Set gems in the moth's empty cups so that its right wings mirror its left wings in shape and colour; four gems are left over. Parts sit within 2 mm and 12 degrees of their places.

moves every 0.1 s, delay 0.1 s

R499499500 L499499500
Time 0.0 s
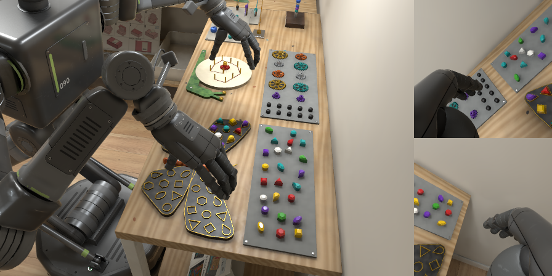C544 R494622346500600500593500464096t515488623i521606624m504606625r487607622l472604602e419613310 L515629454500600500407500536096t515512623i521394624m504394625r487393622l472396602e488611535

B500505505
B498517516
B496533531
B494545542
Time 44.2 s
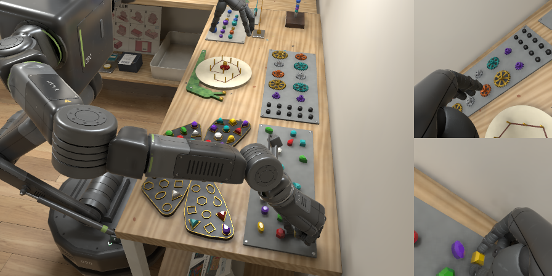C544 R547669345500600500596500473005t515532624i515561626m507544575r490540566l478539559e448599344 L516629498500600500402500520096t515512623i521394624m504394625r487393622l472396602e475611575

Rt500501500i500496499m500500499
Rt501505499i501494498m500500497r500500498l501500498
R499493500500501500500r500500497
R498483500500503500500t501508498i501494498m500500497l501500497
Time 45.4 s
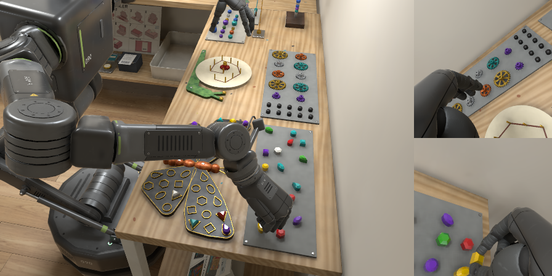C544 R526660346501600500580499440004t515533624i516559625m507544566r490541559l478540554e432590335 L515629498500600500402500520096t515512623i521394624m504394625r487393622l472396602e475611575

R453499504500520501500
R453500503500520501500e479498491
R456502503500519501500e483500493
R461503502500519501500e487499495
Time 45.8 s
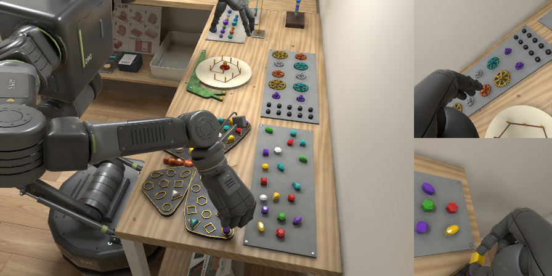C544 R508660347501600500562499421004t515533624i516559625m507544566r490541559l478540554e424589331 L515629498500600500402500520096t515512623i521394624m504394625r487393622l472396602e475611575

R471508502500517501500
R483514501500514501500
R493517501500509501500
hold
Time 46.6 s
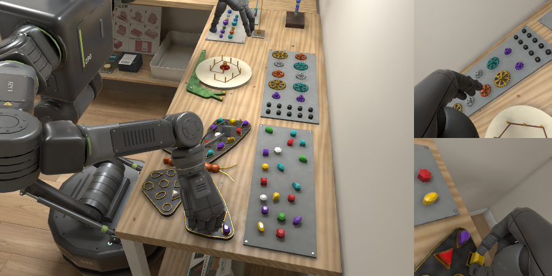C544 R498666348500600500543500409004t515533624i516559625m507544566r490541559l478540554e424591331 L515629498500600500402500520096t515512623i521394624m504394625r487393622l472396602e475611575

R500505500500496500500
Re497505498
hold
hold
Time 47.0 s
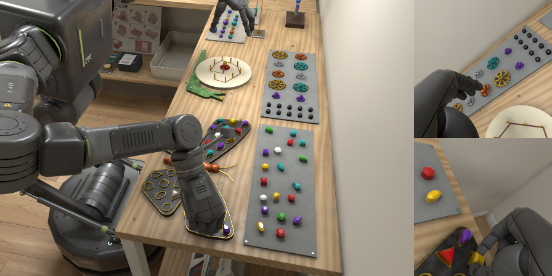C544 R499668348500600499546500411003t515533624i516559625m507544566r490541559l478540554e424592331 L516629498500600500402500520096t515512623i521394624m504394625r487393622l472396602e475611575

R499500501
hold
Rt500503499i501497499
Rt500499500i500499500
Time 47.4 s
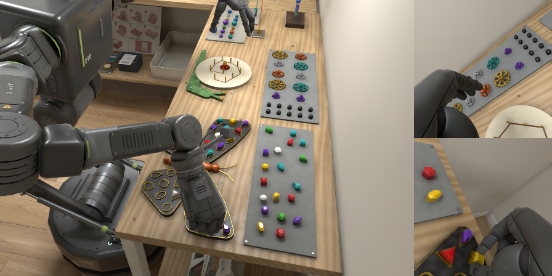C544 R499668348500600499546500411003t515533624i516559626m507544566r490541559l478540554e424592331 L516629498500600500402500520096t515512623i521394624m504394625r487393622l472396602e475611575

Ri500501500
Rt500498500i499501500
Rt500498500i499502500
R499499500t500497500i499503500
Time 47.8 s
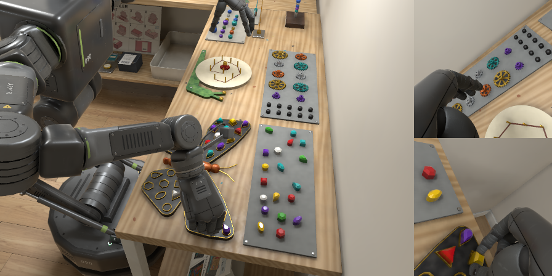C544 R499668348500600500546500411006t515531624i515561626m507544566r490541559l478540554e424592331 L515629498500600500402500520096t515512623i521394624m504394625r487393622l472396602e475611575

Ri500504500
hold
Rm500500501r500500501l500500501
Rm500500502r500500503l500499502
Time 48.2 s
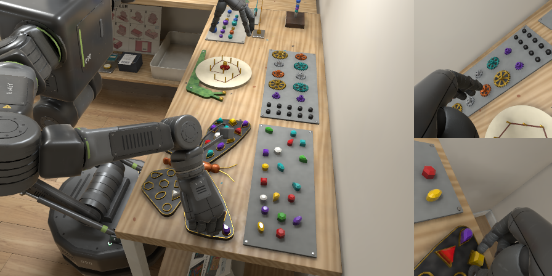C544 R499668348500600500546500411010t515529624i515565626m507544566r490541559l478540554e424592331 L515629498500600500402500520096t515512623i521394624m504394625r487393622l472396602e475611575

Rr500500504l501498503
Rm500500502l501498503
Rm499500502r500500502
Rr500500502l500500502
Rm500500502r500500502
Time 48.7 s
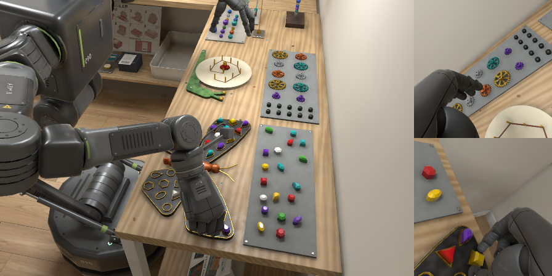C544 R499668348500600500546500411011t515529624i515565626m506544570r490541564l478538558e424592331 L515629498500600500402500520096t515512623i521394624m504394625r487393622l472396602e475611575

R499497501m500500502r500500502
R500488501500498500500m500500502l500501501
R503479502500495500500m500500502
R514479508500490500500m500500502
R527486515500486500500m500500502r500499501
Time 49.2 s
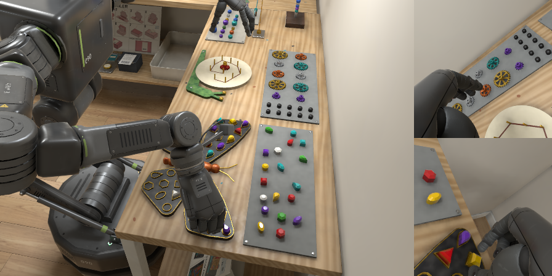C544 R499663348500600500549500413010t515529624i515565626m506544572r490541565l478539559e423591331 L515629498500600500402500520096t515512623i521394624m504394625r487393622l472396602e475611575

R540493522500484500500m500500502
R546496526500483500500
R548497527500483500500
R547498527500482499500
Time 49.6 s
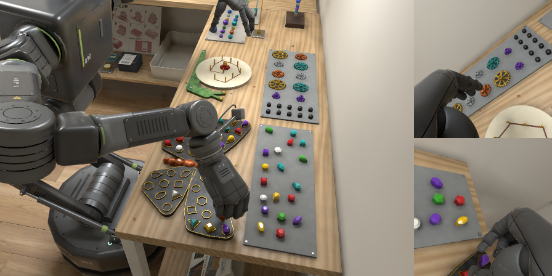C544 R515661357499600500566500425010t515529624i515565626m506544574r490540566l478539559e435589336 L516629498500600500402500520096t515512623i521394624m504394625r487393622l472396602e475611575

R548500527500482499500
R546502527500482499500
R539503522501484499500e527501520
R529504516500486499500e518503514
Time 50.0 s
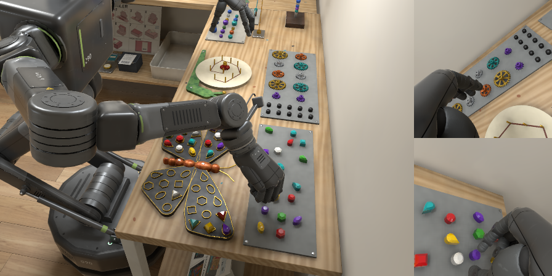C544 R535662368500600500583500445010t515529624i515565626m506544574r490540566l478539559e447590344 L516629498500600500402500520096t515512623i521394624m504394625r487393622l472396602e475611575

R516503508500491499500e510503508
hold
hold
hold
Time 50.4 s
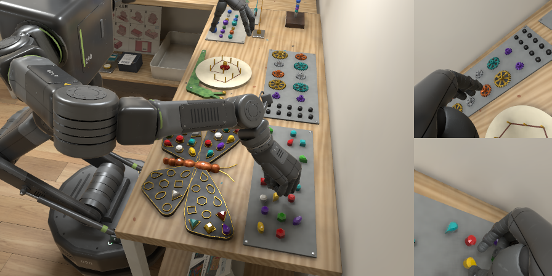C544 R539662370500600500588500452010t515529624i515565626m506544574r490540566l478539559e449591346 L516629498500600500402500520096t515512623i521394624m504394625r487393622l472396602e475611575

hold
hold
R499511500
R499520500
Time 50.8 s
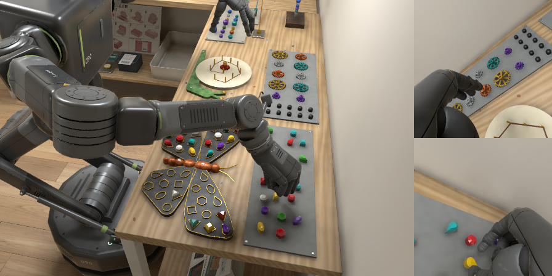C544 R539663370500600500588500452010t515529624i515565626m506544574r490540566l478539559e449591346 L516629498500600500402500520096t515512623i521394624m504394625r487393622l472396602e475611575

R499519500
hold
hold
hold
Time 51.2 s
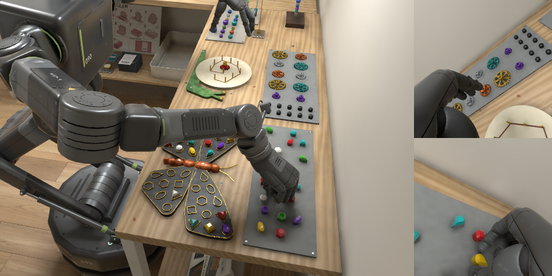C544 R539669370500600500588500452010t515529624i515565626m506544574r490540566l478539559e450594347 L515629498500600500402500520096t515512623i521394624m504394625r487393622l472396602e475611575

hold
R499499500
Rt500505500i500494500
hold
Ri501494500
Rt500504500i501493500
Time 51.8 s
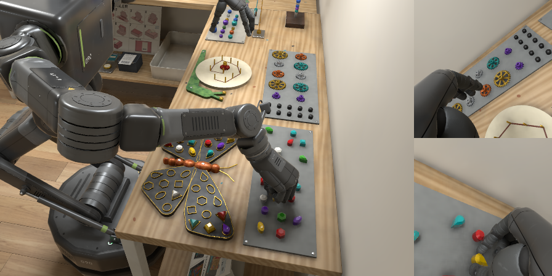C544 R539669370500600500587500452004t515533624i516560626m506544574r490540566l478539559e450594347 L516629498500600500402500520096t515512623i521394624m504394625r487393622l472396602e475611575

Rt500502499i501495498r500500499
Rt500504499i500494498m500500498r500500497l501500498
R499493500500502500500t500505498m500500497
R498483500500504500500t501509498i501494498r500500497l501500497
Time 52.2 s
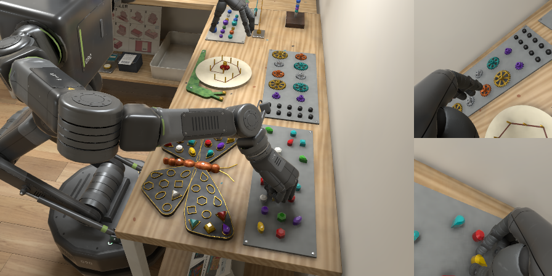C544 R539668370500600500587500450003t515533624i516558626m506544572r490540564l479539557e450594347 L516629498500600500402500520096t515512623i521394624m504394625r487393622l472396602e475611575

R494477500500511500500m500500497r500500497
R488482499500523500500i501493498m500500497l500500498
R481490498500533500500t500507498m500500497r500501498l500501498
R478494497500538500500i501492498m500500497r500501498
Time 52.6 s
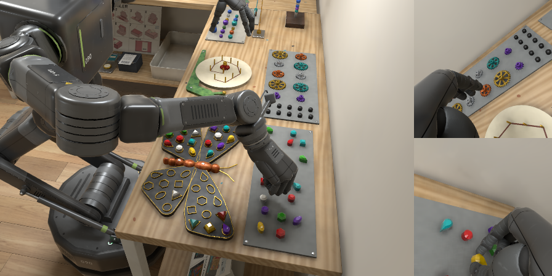C544 R535662370500600500572500430003t515534624i516559626m507544569r490540561l479540555e451590348 L515629498500600500402500520096t515512623i521394624m504394625r487393622l472396602e475611575

R476495497500539500500e511494512
R475496497500540501500r500501498l500500499
R474497496500541501500
R474497496500541501500
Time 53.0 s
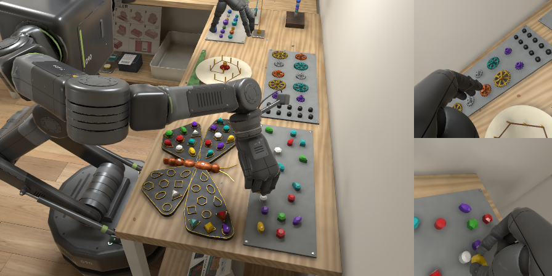C544 R526661368500600500527500404003t515533624i516558626m507544567r490541559l478540554e455589352 L516629498500600500402500520096t515512623i521394624m504394625r487393622l472396602e475611575

R474498497500540500500
R474498497500540500500
R474500496500540501500
R474500496500541501500e505501506
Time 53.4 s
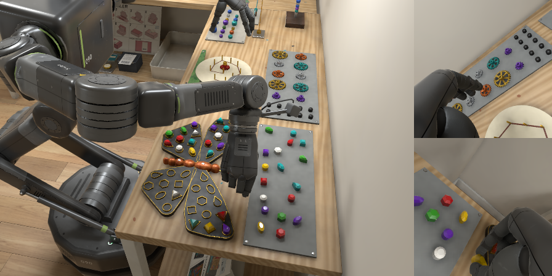C544 R517660367501600500475500403003t515533624i516558626m507544567r490541559l478540554e457590354 L516629498500600500402500520096t515512623i521394624m504394625r487393622l472396602e475611575

R475500496500540501500e504498505
R474500497500540500500e502493504
R476502497500539500500e500496501
R479502497500538500500e499499499
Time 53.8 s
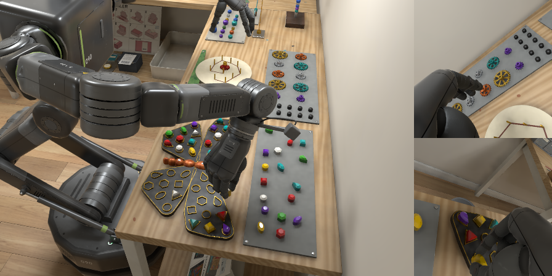C544 R506661366501600500425500433003t515533624i516558626m507544567r490541559l478540554e457589355 L516629498500600500402500520096t515512623i521394624m504394625r487393622l472396602e475611575

R484507497500531501500
R490514498500521500500
R495515499500511500500
hold
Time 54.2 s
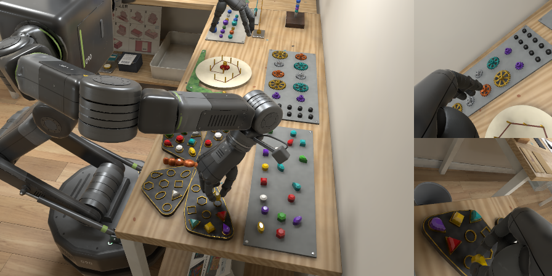C544 R503665365500600499411500454003t515533624i516558626m507544567r490541559l478540554e457592354 L516629498500600500402500520096t515512623i521394624m504394625r487393622l472396602e475611575

R499502500
hold
hold
R500500499
R501501499
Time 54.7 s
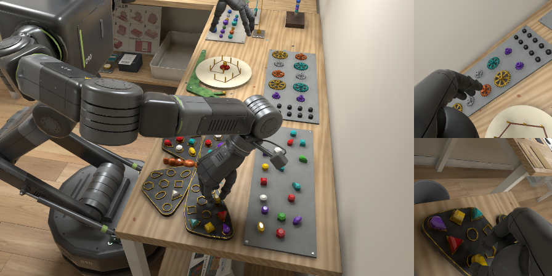C544 R503666365500600500411500455003t515533624i516558626m507544567r490541559l478540554e458592354 L516629498500600500402500520096t515512623i521394624m504394625r487393622l472396602e475611575

R500503499
R499504500
R499503500t501507498m500500499
hold
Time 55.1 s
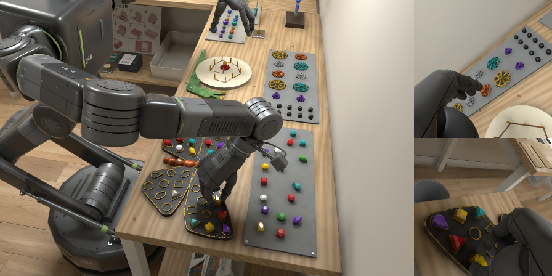C544 R503668365500600500411500455003t515533624i516558626m507544567r490541559l478540554e458593355 L516629498500600500402500520096t515512623i521394624m504394625r487393622l472396602e475611575

hold
Rt501505499i501494499
Rt500502500i500498500
Rt500499500i500501500
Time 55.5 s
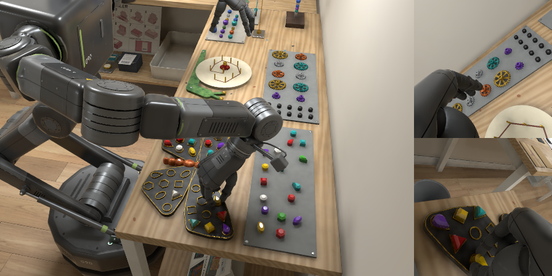C544 R503668365500600500411500455003t515533625i516559626m507544566r490541559l478540554e458593355 L515629498500600500402500520096t515512623i521394624m504394625r487393622l472396602e475611575

Rt500499500
Rt500498499i500502499
Rt500497500i499503500
Rt500496500i499505500
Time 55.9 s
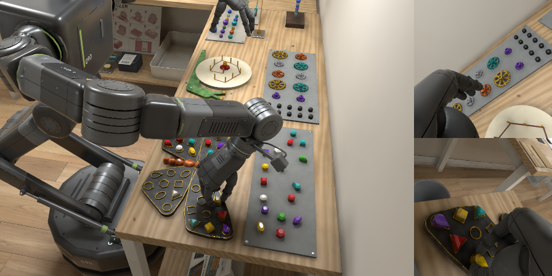C544 R503668365500600500411500455006t515531624i516561626m507544566r490541559l478540554e458593355 L516629498500600500402500520096t515512623i521394624m504394625r487393622l472396602e475611575

Rt500497500i499505500
Rt500499500m500500501
R499499499m500500502r500500501l500500501
Rt500501500m500499504r500500503l501499502
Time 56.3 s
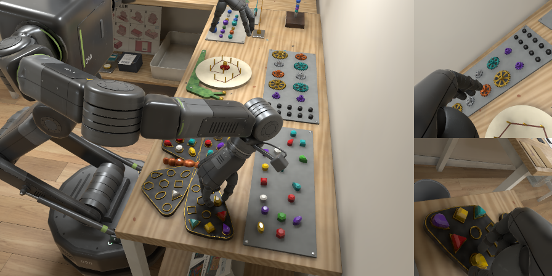C544 R503668365500600500411500455011t515528624i515565626m507544567r490541559l478540554e458593355 L516629498500600500402500520096t515512623i521394624m504394625r487393622l472396602e475611575

Ri500499500m500499505r500500504l501498503
Rm500500505l501498503
Rm500500502r500500502
Rm499500502r500500502l500500502
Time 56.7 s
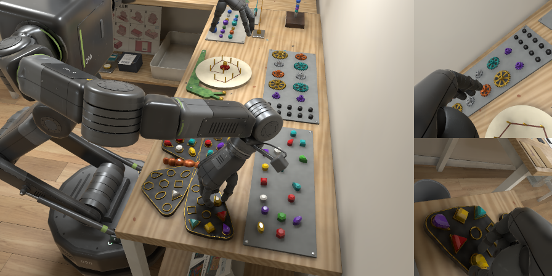C544 R503668365500600500411500455010t515529624i515565626m507543572r490541563l479538558e458593355 L516629498500600500402500520096t515512623i521394624m504394625r487393622l472396602e475611575

Rm499500502r500500502
R499493500500499500500
R500483501500497500500r500500502l500501501
R506479508500490500500r500499501
R516483519500481500500r500499501
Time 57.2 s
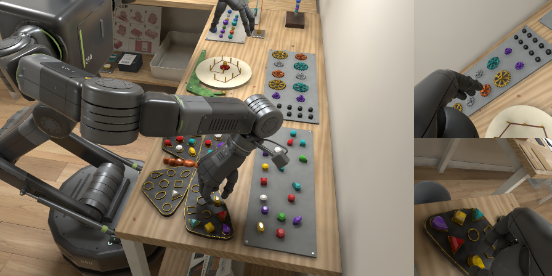C544 R505663366500600500415500448010t515529624i515565626m506543574r490541566l479539559e458591355 L515629498500600500402500520096t515512623i521394624m504394625r487393622l472396602e475611575

R527491531500474500500
R535494539500470500500
R538496542500469500500
R539497543500468500500
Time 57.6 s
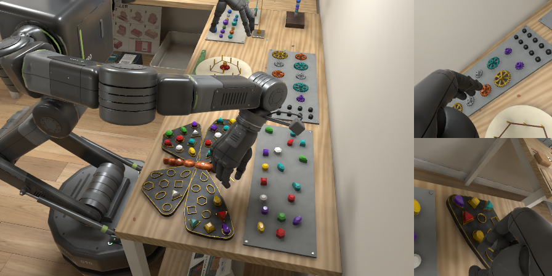C544 R518661381499600500441499419010t515529624i515565626m506543574r490540566l479539559e466590367 L516629499500600500402500520096t515512623i521394624m504394625r487393622l472396602e475611575

R539498543500469499500
R538499543500469499500
R539499543500469499500
R538499542500469499500
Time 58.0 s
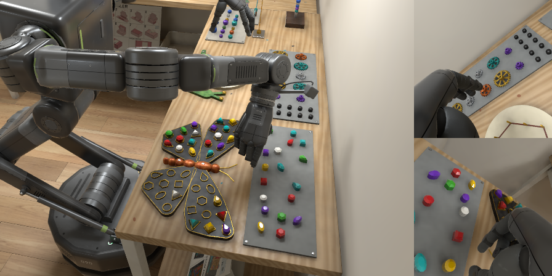C544 R532661395499600500473499404010t515529624i515565626m506543574r490540566l479539559e473591383 L516629499500600500402500520096t515512623i521394624m504394625r487393622l472396602e475611575

R539500542500469499500
R538500542500468499500
R539501542500468500500e506515537
R539501542501468499500e507523535
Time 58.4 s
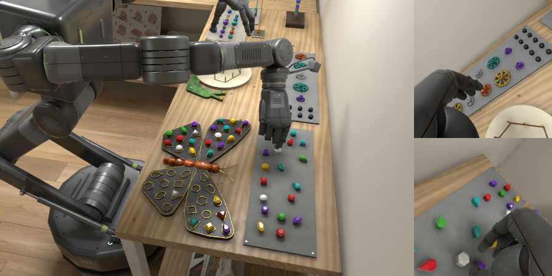C544 R549661414499600499520499402010t515529624i515565626m506543574r490540566l479539559e477594398 L516629499500600500402500520096t515512623i521394624m504394625r487393622l472396602e476611575

R535503537501470499500e505527529
R528504529501472499500e502523518
R518504519500479499500e500518509
R508501508500488499500e500509502
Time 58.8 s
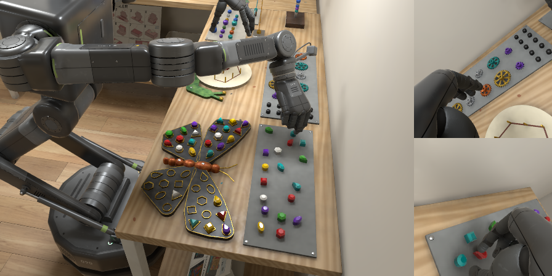C544 R558662424499600500549500413010t515529624i515565626m506543574r490540566l479539559e478602406 L516629499500600500402500520096t515512623i521394624m504394625r487393622l472396602e476611574

R502500501
hold
hold
hold
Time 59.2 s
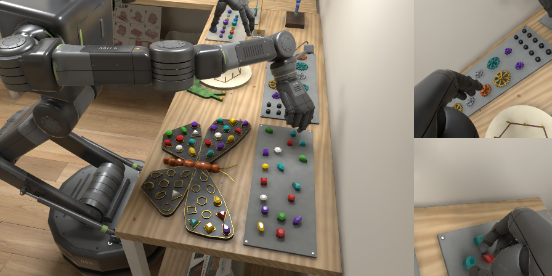C544 R559663425500600500552500414010t515529624i515565626m506543574r490540566l479539559e478603406 L516629499500600500402500520096t515512623i521394624m504394625r487393622l472396602e476611574

hold
hold
R498498498
hold
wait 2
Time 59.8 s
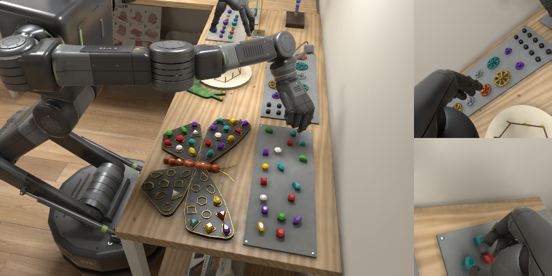C544 R559663424500600500552500414010t515529624i515565626m506543574r490540566l479539559e478603405 L516629499500600500402500520096t515512623i521394624m504394625r487393622l472396602e476611575

R499511500
R499520500e500518506
R499520500e500518505
Re500510503
hold
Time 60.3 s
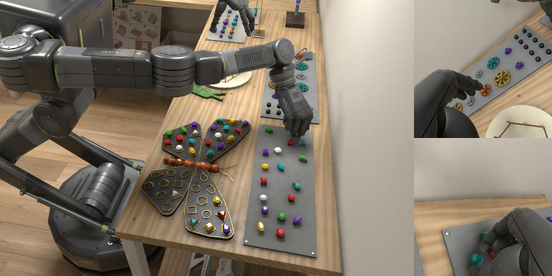C544 R559669425500600500552500414010t515529624i515565626m506543574r490540566l479539559e478608406 L516629499500600500402500520096t515512623i521394624m504394625r487393622l472396602e476611575

hold
hold
Rt500505500i501493500
hold
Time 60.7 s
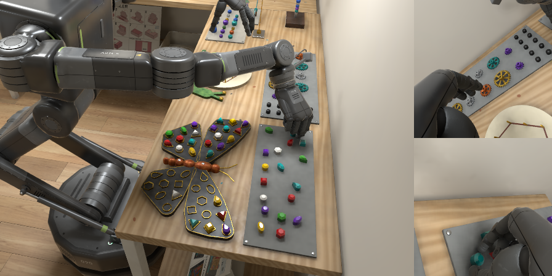C544 R559669425500600500552500414009t515530624i515564626m506543574r490540566l479539559e478608406 L516629499500600500402500520096t515512623i521394624m504394625r487393622l472396602e476611575

Ri501493499
Rt500501500
Rt501506498i501493497m500500498r500500498l500500499
Rm500500497r500500497l500500497
